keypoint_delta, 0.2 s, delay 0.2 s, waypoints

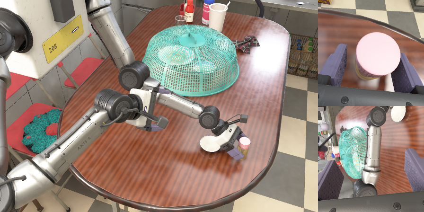R 4 597 647, 65 55 52, -18 78 -60, 94. L 320 886 741, 72 54 -44, -52 0 -85, 68. Base. Camera 925, 0 67 74, 100 -1 0

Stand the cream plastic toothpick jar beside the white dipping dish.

R501500500499501501498500500 L495494506492500490505500506 B500500500
